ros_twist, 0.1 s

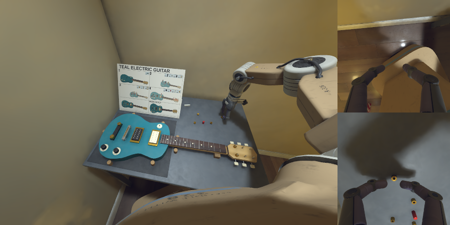R 414 -521 784, 0 0 -100, -86 50 0, 25, tips 0 -21 130, 0 20 130. L 50 330 431, 0 0 -100, 84 -54 0, 40, tips 0 28 146, 0 -28 147. Base. Head -20 49. Camera 95 -28 1347, 62 -23 -75, -34 -94 0

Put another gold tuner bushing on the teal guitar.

right_twist: {linear: {x: 0.001, y: 0.004, z: -0.073}, angular: {x: 0.00, y: 0.00, z: 0.00}}
right_gripper: {position: 0.025}
right_thumb: {thumb_x: 0.000, thumb_y: 0.000, thumb_z: 0.000}
right_index: {index_x: 0.000, index_y: 0.000, index_z: 0.000}
left_twist: {linear: {x: 0.000, y: 0.000, z: 0.000}, angular: {x: 0.00, y: 0.00, z: 0.00}}
left_gripper: {position: 0.040}
left_thumb: {thumb_x: 0.000, thumb_y: 0.000, thumb_z: 0.000}
left_index: {index_x: 0.000, index_y: 0.000, index_z: 0.000}
cmd_vel: {linear: {x: 0.000, y: 0.000}, angular: {z: 0.00}}
head: {pan: 0.00, tilt: 0.00}
